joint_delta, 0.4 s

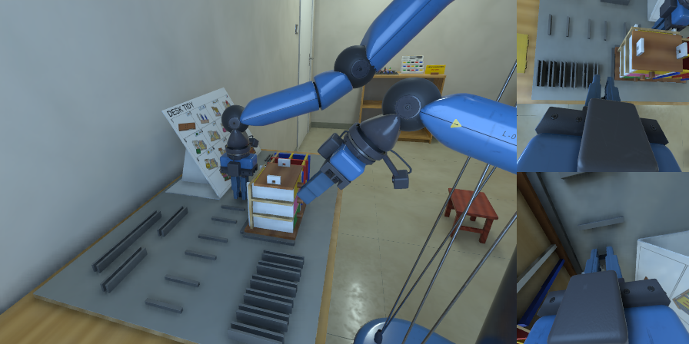R joints -10 36 38 0 -74 -75, 612 -119 855, 0 0 -100, 100 -8 0, 15. L joints -21 -25 130 -6 -66 9, 406 115 1004, 63 -13 -77, -21 -98 0, 12. Torso joints 805. Base. Camera 383 597 1267, 21 -88 -42, -98 -22 -4

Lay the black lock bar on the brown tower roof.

R478481580495439528485 L501499500501501499500 B500500500
